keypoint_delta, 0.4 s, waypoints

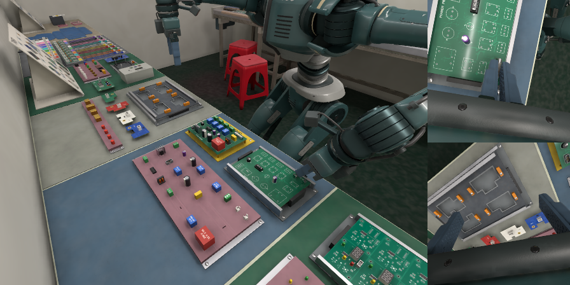R -145 248 781, 0 100 0, 29 0 -96, 110. L 199 400 374, -30 86 40, 80 0 60, 5. Base. Camera 454, -2 63 77, 100 4 0

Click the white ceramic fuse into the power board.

R500501500 L499507499497501497505501503 B500500500
